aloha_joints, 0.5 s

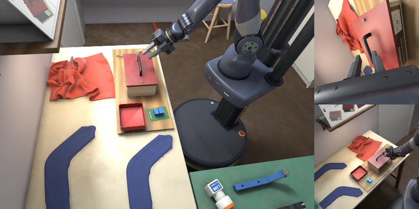R joints 40 26 125 144 19 -63, 413 -240 174, 66 -30 -69, -61 34 -72, 28. Torso joints 501. Base. Camera 857 418 843, -38 -47 -80, -83 55 8
[0.700, 0.451, 2.181, 2.514, 0.339, -1.103, 0.26, 0.501, 0.000, 0.000, 0.000]

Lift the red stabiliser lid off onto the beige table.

[0.665, 0.464, 2.168, 2.529, 0.305, -1.147, 0.26, 0.501, 0.000, 0.000, 0.000]
